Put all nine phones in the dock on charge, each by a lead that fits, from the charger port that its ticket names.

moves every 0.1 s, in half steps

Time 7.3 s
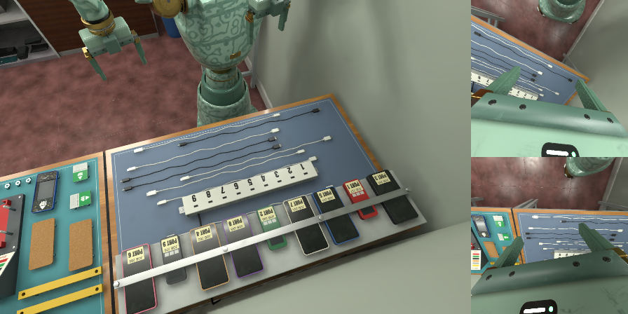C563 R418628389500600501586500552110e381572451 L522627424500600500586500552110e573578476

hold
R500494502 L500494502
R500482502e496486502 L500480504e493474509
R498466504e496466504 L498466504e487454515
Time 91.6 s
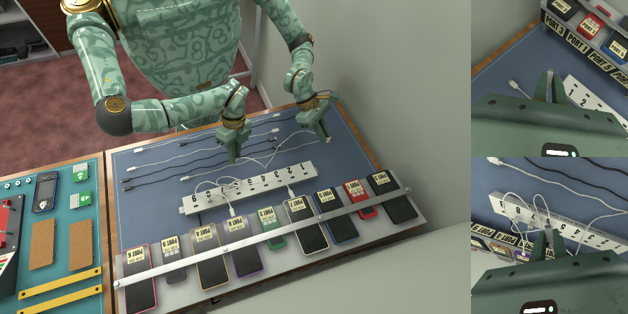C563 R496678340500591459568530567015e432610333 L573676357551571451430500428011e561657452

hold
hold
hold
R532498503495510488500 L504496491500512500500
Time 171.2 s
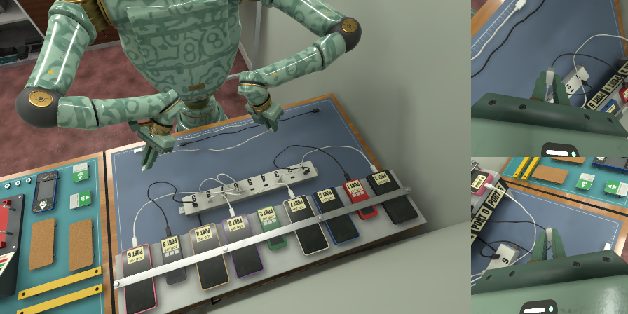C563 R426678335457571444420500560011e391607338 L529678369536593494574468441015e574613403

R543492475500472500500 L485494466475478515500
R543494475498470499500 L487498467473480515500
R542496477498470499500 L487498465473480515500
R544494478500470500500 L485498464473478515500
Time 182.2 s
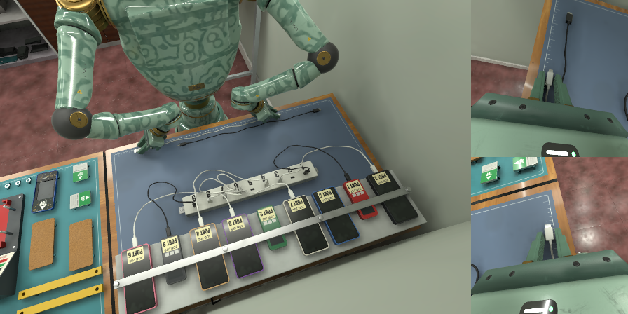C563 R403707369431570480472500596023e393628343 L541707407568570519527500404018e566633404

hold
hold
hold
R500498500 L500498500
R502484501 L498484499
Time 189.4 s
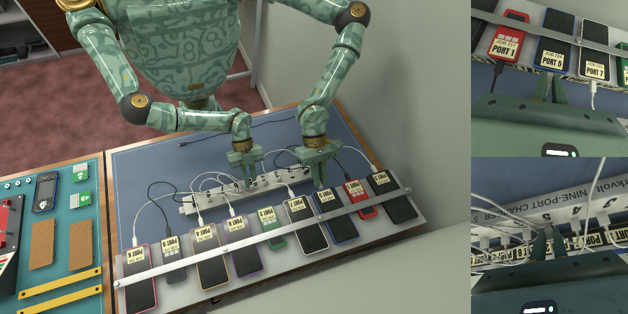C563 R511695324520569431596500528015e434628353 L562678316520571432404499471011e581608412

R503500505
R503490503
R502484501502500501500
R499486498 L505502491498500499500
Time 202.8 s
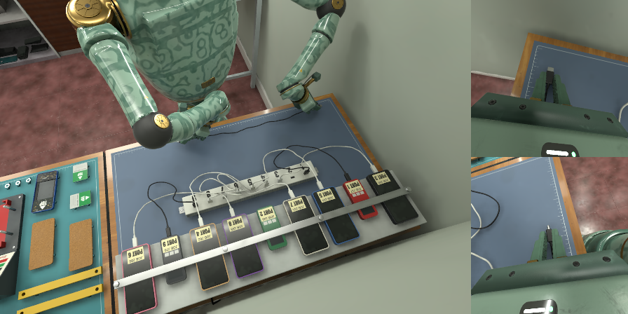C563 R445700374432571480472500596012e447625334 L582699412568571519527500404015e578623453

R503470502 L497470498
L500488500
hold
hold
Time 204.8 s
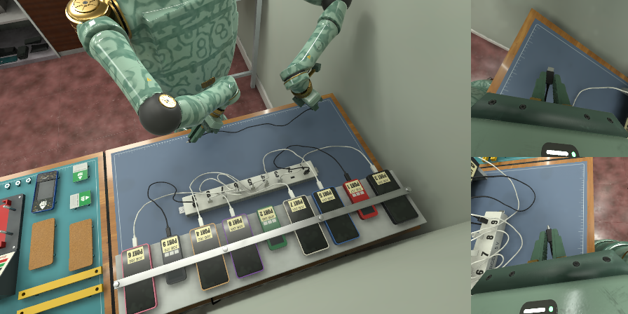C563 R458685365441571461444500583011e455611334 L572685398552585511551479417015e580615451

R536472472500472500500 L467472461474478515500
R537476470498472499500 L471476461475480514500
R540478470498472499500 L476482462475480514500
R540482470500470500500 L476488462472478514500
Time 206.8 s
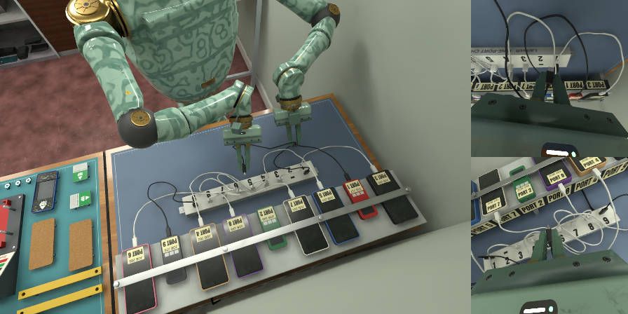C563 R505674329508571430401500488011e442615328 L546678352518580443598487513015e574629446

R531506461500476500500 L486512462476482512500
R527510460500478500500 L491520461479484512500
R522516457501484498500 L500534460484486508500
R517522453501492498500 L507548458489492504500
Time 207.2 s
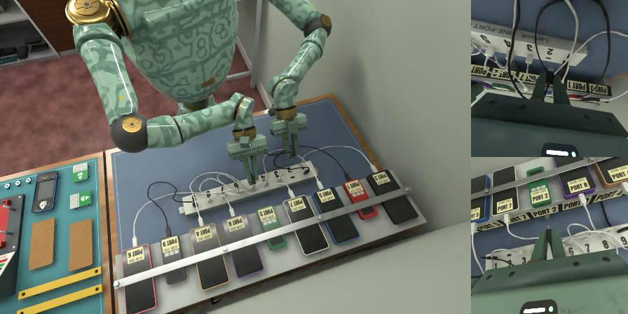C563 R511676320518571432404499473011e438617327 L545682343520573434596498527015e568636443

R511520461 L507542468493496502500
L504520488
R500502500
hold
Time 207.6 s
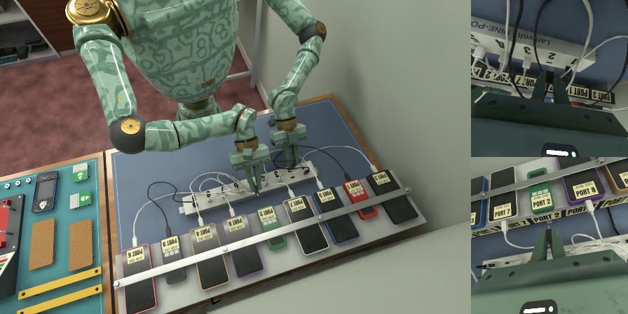C563 R513678315520571432404500472011e437618327 L546688339520571432596500529015e566639441

hold
hold
hold
L502498501
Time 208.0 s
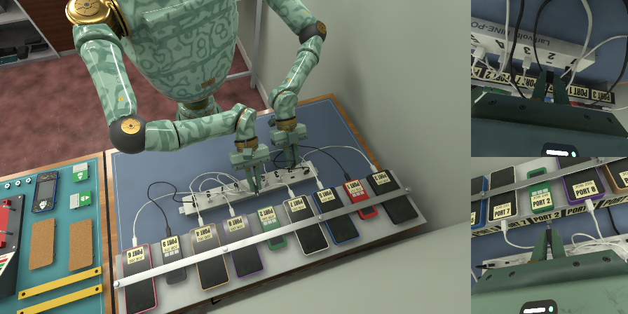C563 R513679315519571432404500472011e437618327 L546688339520571432596500528015e566639441

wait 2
L500500500
hold
R501500498 L500500497
R509500482500498500500 L501506486
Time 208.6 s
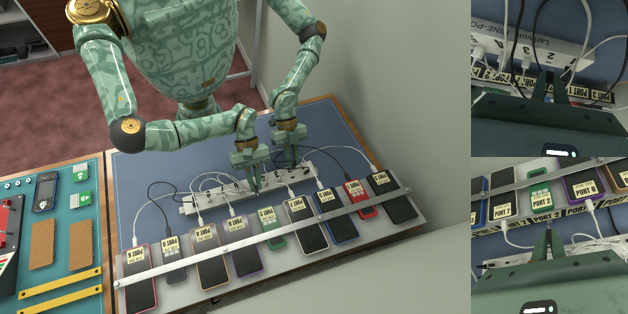C563 R513679315519571432404500472011e437618327 L546688339520571432596500529015e566639441

R517500468501498498500 L502514474499500502500
R516500465 L502520474
R513500470500498497500 L500520483
R509498477498498499500 L498518493
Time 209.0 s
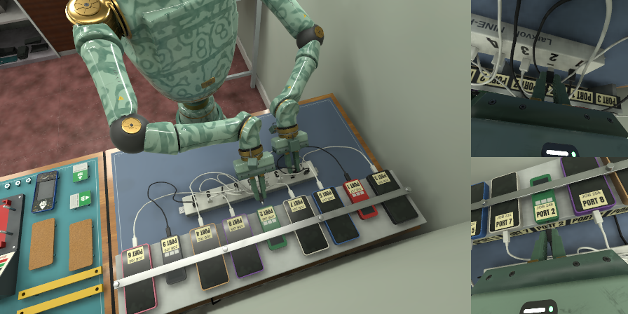C563 R516679307521571433404501471011e438618327 L547692333520571432596501529015e563640437

R505498484 L500514500e498500496
R502500491 L500508500
R502502491 L501506498
R505500486 L501512498
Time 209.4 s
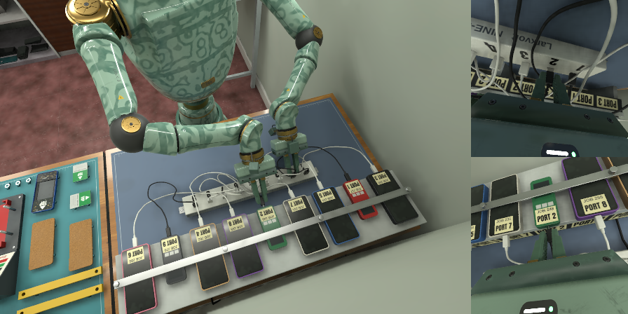C563 R517679305521571433404501471011e438617327 L547694333520571432596501529015e562641437

R505500486497500498500 L501514498503500500500
L501514498504500501500
hold
R503500492
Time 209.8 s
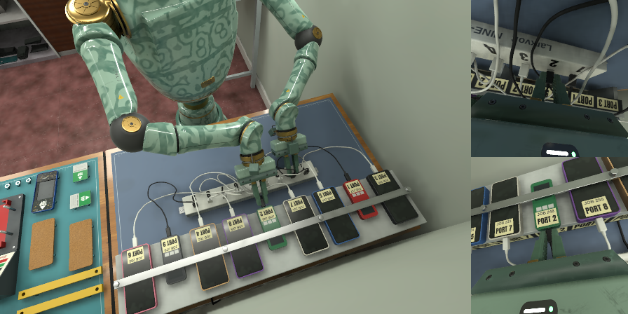C563 R517679304521570432404501471011e438618327 L547695333520571432596501528015e562641436

hold
L501512498
R504500491 L501516498
R505500486497500500500 L501522498
R506500482 L501526498504500501500
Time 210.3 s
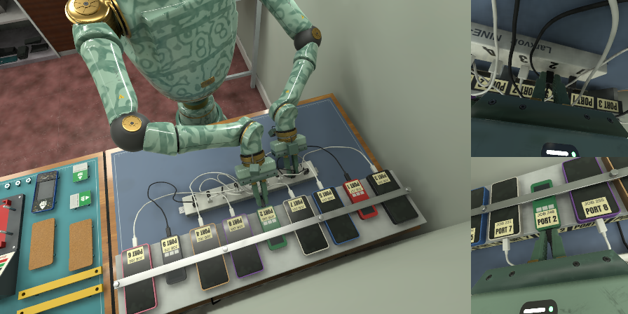C563 R517679304521570432404500471011e439618327 L547696333520571432596500528015e561641436

R507500478 L501524498
hold
L501524498506500502500
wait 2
R509500474494500498500
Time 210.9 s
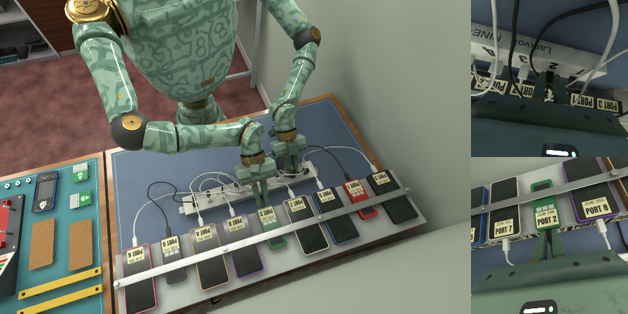C563 R517679304521571433404500471011e439618327 L547696333520571432596500529015e561641436

R509502472
R510502470492500497500
hold
hold
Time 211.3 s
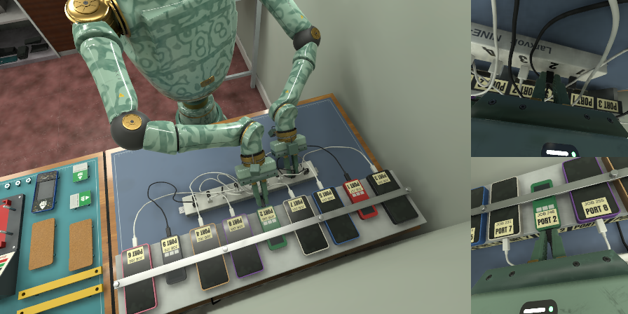C563 R517679304521571432404500471011e439618327 L547696333520571432596500529015e561641436

R505500486497500498500 L500510500503502502500
R500498500500500497500 L500500500502502501500
R500498503500500500500 L499496502500500500500
R500498503
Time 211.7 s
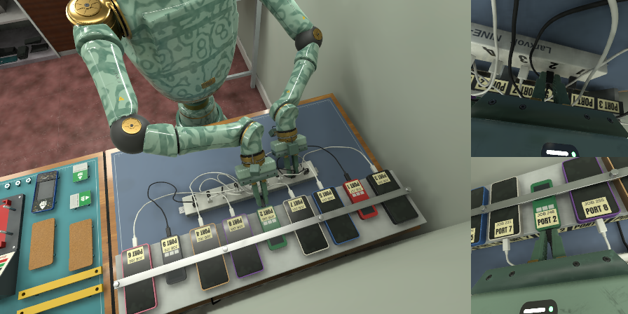C563 R517679304520571433404500471011e438618327 L547696333519571432596501528015e562641437

L500496500
hold
R500498503498500499514 L500496500500500500514
hold
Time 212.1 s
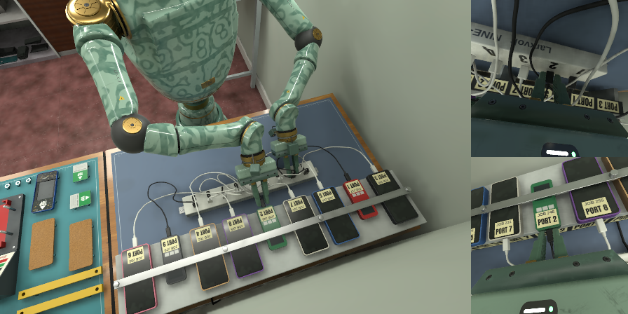C563 R517679304521571432404501471025e439618327 L547696333519571432596501528028e562641437

hold
hold
R496496502 L498496506
R487476520 L491470528
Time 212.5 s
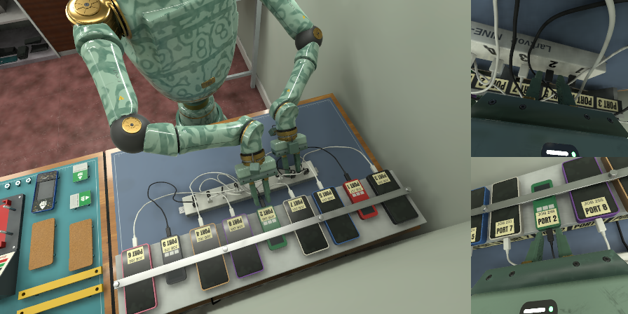C563 R517678305521571432404500471025e438618327 L546694334519571432596501528029e562641437

R477456538500498500500 L486440552500502500500e535480536
R459454532500494500500 L488424556503506500500
R445462517500492500540 L495422544507508500540
R436470505500490500540 L509428524510512500540
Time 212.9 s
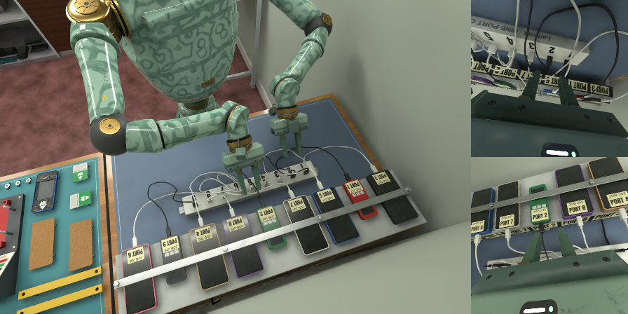C563 R507669311524570433406501466048e430613323 L545678345516573433597500524052e570635445

R432472502502490501540e426472480 L524434508512514501540
R428474496502488501527 L540440493514514501523
R423476493500484500500 L553446482514516501500
R420478490499484502500 L564454470512516501500
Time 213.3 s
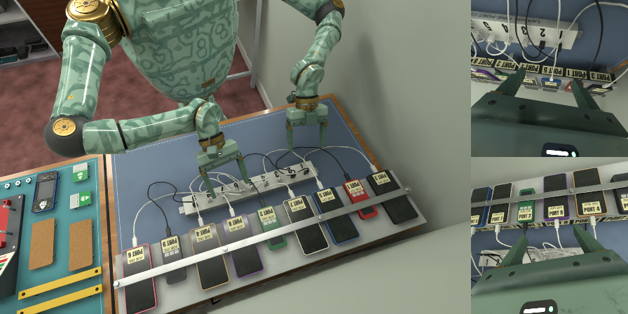C563 R491664310531571437410501456090e411608319 L554666342508579439599499512090e576623444

R421478489499484502500 L573458462512516501500
R421478489500484500500 L578460458512516501500
R421478489502484501500 L578460458512516501500
R420478490502482501500 L578460458513516500500
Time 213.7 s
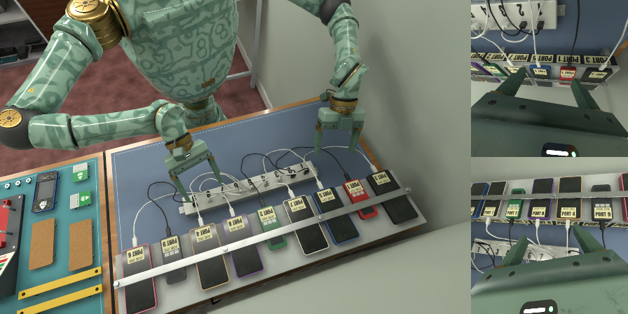C563 R474659307539571441416500445090e387604322 L571657333500584446600500500090e575615437

R426480492500484500500 L573462462513516500500
R456488495498490499500 L542478477507510500500
R486496499 L515492494
hold
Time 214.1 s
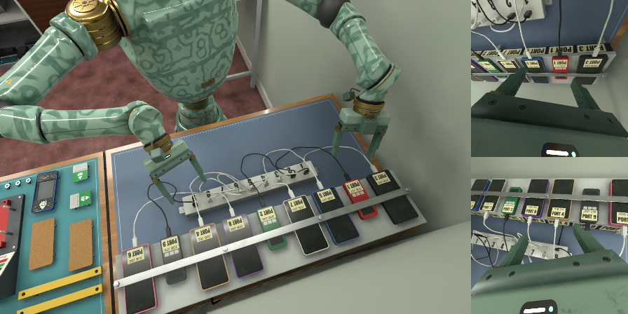C563 R466657306543570443420500440090e372602328 L579653329496587450600500493090e572610428

hold
hold
hold
L497502500
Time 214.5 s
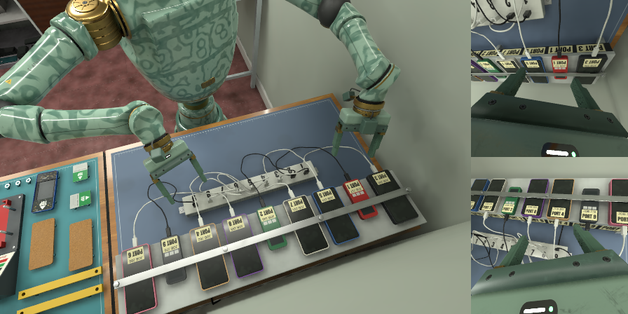C563 R466657306543570443420500440090e372602328 L579653329497587450600500494090e572610429

R498500499
hold
hold
R500498500 L499498502
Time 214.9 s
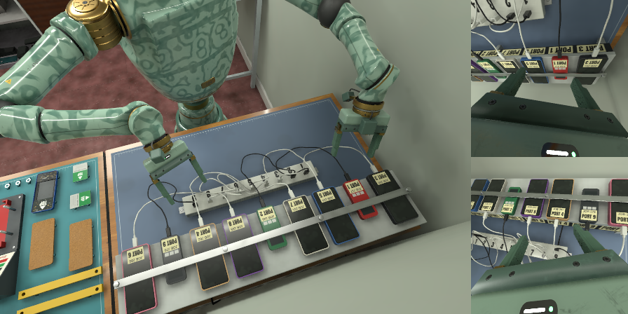C563 R466657306543570443420500440090e372602328 L579653329497587450600500494090e572610429

hold
hold
hold
hold
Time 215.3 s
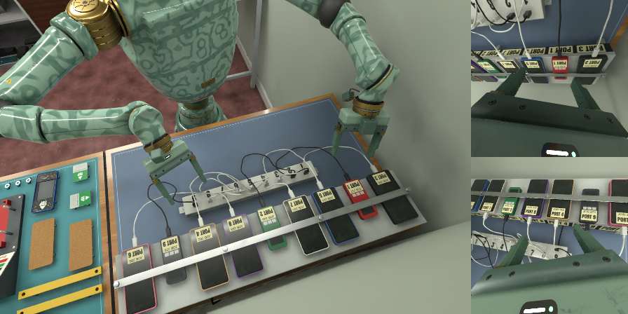C563 R466657306543570443420500440090e372602328 L579653329497587450600500494090e572610429

hold
hold
hold
hold
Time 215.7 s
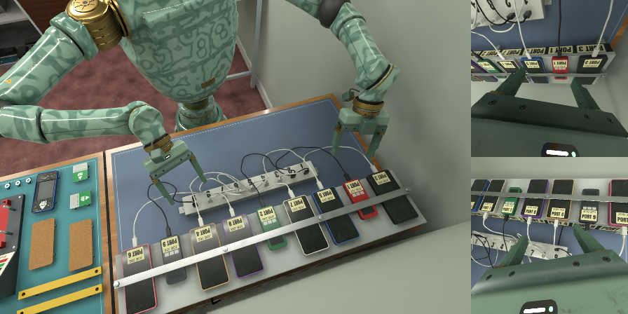C563 R466657306543570443420500440090e372602328 L579653329497587450600500494090e572610429

done
